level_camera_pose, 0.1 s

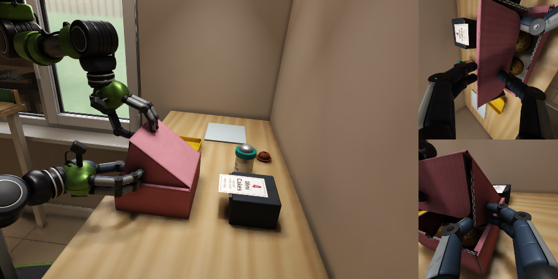R -137 316 462, 96 8 28, 28 0 -96, 0, tips 0 -12 145, 12 5 145, -12 5 143. L -144 254 565, 69 72 -6, -72 69 7, 35, tips 0 25 144, 12 -27 146, -12 -27 146. Base. Camera 418, 3 42 91, 100 -8 0
R466579365596508528528500404000t500500500i500500500m500500500 L464563391569572494428569507035t500500500i500500500m500500500 B500500500

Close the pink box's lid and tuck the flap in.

R466579365596509528528500404000i500500499m500500499 L464564391569572494428569507038t500502501m500499500
